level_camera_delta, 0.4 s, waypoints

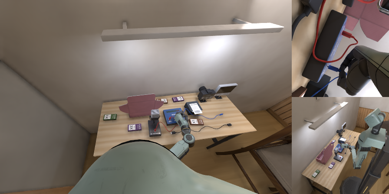R 340 760 437, 64 27 72, -74 -3 67, 0, tips 19 53 127, 25 64 128, 8 54 76, -14 51 68. Base. Camera 853, 0 77 64, 100 0 0

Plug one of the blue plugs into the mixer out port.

R498521499499500500500t508521485i505479487m500500500r500500500 B500500500
